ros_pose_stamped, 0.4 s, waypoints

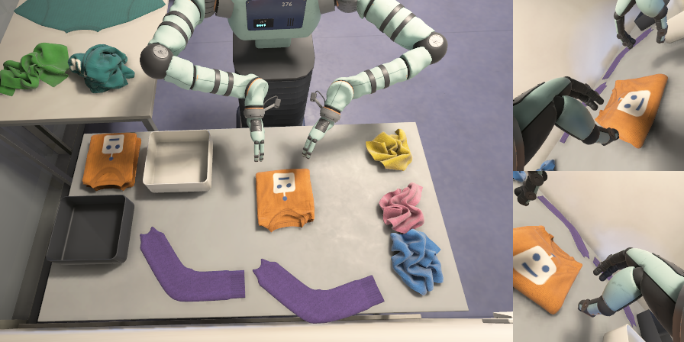R 515 -70 896, 34 -3 -94, 94 1 33, 45, tips 12 11 104, 18 68 105, 3 68 106. L 510 95 895, 27 -18 -94, -81 49 -33, 44, tips 13 -11 105, 18 -68 106, 3 -68 106. Base. Camera 1003 -65 1797, -42 -2 -91, 3 100 -3
right_pose: {position: {x: 0.5145, y: -0.0704, z: 0.8960}, orientation: {x: 0.694, y: 0.700, z: 0.108, w: 0.132}}
right_gripper: {position: 0.0447}
right_thumb: {thumb_x: 0.0124, thumb_y: 0.0107, thumb_z: 0.1044}
right_index: {index_x: 0.0182, index_y: 0.0678, index_z: 0.1053}
right_middle: {middle_x: 0.0033, middle_y: 0.0681, middle_z: 0.1055}
left_pose: {position: {x: 0.5100, y: 0.0952, z: 0.8946}, orientation: {x: -0.483, y: 0.859, z: -0.149, w: 0.075}}
left_gripper: {position: 0.0440}
left_thumb: {thumb_x: 0.0126, thumb_y: -0.0109, thumb_z: 0.1046}
left_index: {index_x: 0.0181, index_y: -0.0675, index_z: 0.1056}
left_middle: {middle_x: 0.0033, middle_y: -0.0676, middle_z: 0.1056}
base: {forward: 0.0000, left: 0.0000, turn_left: 0.000}

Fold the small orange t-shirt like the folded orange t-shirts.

right_pose: {position: {x: 0.5357, y: -0.0609, z: 0.8078}, orientation: {x: 0.729, y: 0.634, z: 0.170, w: 0.195}}
right_gripper: {position: 0.0445}
right_thumb: {thumb_x: 0.0125, thumb_y: 0.0104, thumb_z: 0.1044}
right_index: {index_x: 0.0181, index_y: 0.0679, index_z: 0.1053}
right_middle: {middle_x: 0.0033, middle_y: 0.0673, middle_z: 0.1055}
left_pose: {position: {x: 0.5271, y: 0.0821, z: 0.8077}, orientation: {x: -0.448, y: 0.855, z: -0.231, w: 0.119}}
left_gripper: {position: 0.0460}
left_thumb: {thumb_x: 0.0126, thumb_y: -0.0099, thumb_z: 0.1046}
left_index: {index_x: 0.0181, index_y: -0.0685, index_z: 0.1056}
left_middle: {middle_x: 0.0033, middle_y: -0.0686, middle_z: 0.1056}
base: {forward: -0.0002, left: 0.0000, turn_left: 0.000}
